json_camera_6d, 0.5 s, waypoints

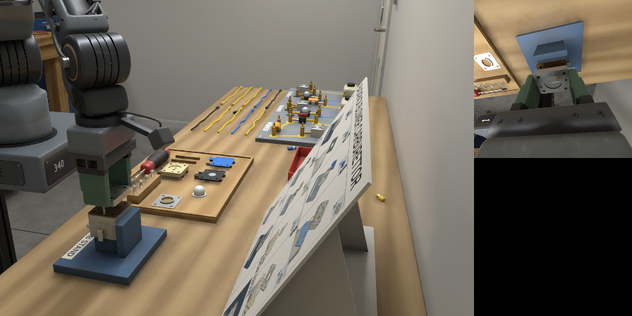R -191 45 675, -2 93 36, -26 34 -90, 52. Base. Camera 1221, 1 -93 -36
{"arm": {"position": [-0.191, 0.045, 0.675], "rotation": [0.967, 0.107, -0.233, -0.256, 0.343, -0.904], "gripper": 0.052}, "base": [0.000, 0.000, 0.000]}

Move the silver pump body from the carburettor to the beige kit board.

{"arm": {"position": [-0.173, -0.001, 0.741], "rotation": [0.965, 0.102, -0.241, -0.262, 0.347, -0.901], "gripper": 0.048}, "base": [0.000, 0.000, 0.000]}
